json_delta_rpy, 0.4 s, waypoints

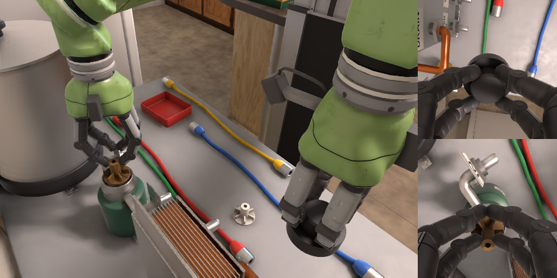R 626 7 925, 0 0 -100, -80 60 0, 0, tips 18 -7 146, 18 6 146, -18 14 147, -18 -14 147. L 554 334 1011, 0 0 -100, -100 -7 0, 14, tips 19 15 146, 18 -15 146, -18 -15 146, -18 17 146. Base. Camera 776 389 1275, -53 -55 -65, -72 69 1

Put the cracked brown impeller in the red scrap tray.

{"right": {"position": {"x": -54.7, "y": -41.6, "z": 41.5}, "rotation": {"roll": 0.2, "pitch": 0.1, "yaw": -9.6}, "thumb": {"thumb_x": 0.0, "thumb_y": 1.9, "thumb_z": -0.8}, "index": {"index_x": 0.0, "index_y": -3.1, "index_z": -0.9}, "middle": {"middle_x": 0.0, "middle_y": -6.0, "middle_z": -2.1}, "ring": {"ring_x": 0.0, "ring_y": 6.1, "ring_z": -2.1}}, "left": {"position": {"x": -0.4, "y": -0.1, "z": 0.4}, "grip": 0.00, "thumb": {"thumb_x": -1.0, "thumb_y": -6.0, "thumb_z": -2.0}, "index": {"index_x": -1.0, "index_y": 8.1, "index_z": -3.0}, "middle": {"middle_x": -1.0, "middle_y": 9.1, "middle_z": -3.1}, "ring": {"ring_x": -1.0, "ring_y": -11.0, "ring_z": -4.0}}, "base": {"forward": -0.1, "left": 0.1, "turn_left": 0.0}}
